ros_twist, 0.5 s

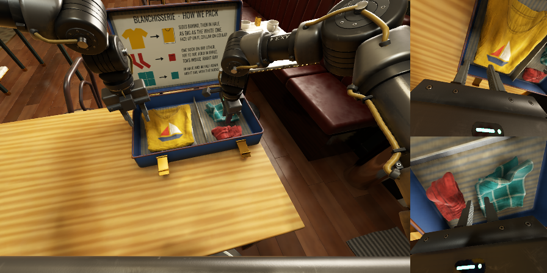R 616 -85 51, 10 2 -99, 97 23 10, 26. L 507 209 153, 0 -5 -100, 36 -93 5, 40. Base. Head 0 52. Camera 125 0 556, 61 0 -79, 0 -100 0

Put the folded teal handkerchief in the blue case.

right_twist: {linear: {x: 0.038, y: 0.009, z: 0.090}, angular: {x: -0.01, y: 0.00, z: 0.00}}
right_gripper: {position: 0.011}
left_twist: {linear: {x: 0.000, y: 0.000, z: 0.000}, angular: {x: 0.00, y: 0.00, z: 0.00}}
left_gripper: {position: 0.040}
cmd_vel: {linear: {x: 0.000, y: 0.000}, angular: {z: 0.000}}
head: {pan: 0.00, tilt: 0.00}
